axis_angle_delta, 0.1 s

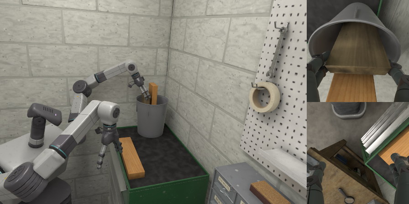R 513 101 183, 0 0 -100, 0 100 0, 126, tips 0 -75 146, 12 74 147, -12 74 147. L 366 707 304, 35 33 -88, -69 72 -1, 105, tips 0 62 146, 12 -60 147, -12 -60 146. Camera 1034 -571 772, -40 85 -34, 89 45 6

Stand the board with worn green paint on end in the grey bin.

right position: 0.0 -0.1 0.0; rotation: 0.56 -0.83 0.00 0.1
left position: 0.0 0.0 -0.9; rotation: 0.76 -0.65 0.04 0.1; gripper: 9.0; thumb: 0.0 -1.6 0.2; index: 0.0 1.5 0.1; middle: 0.0 1.5 0.1
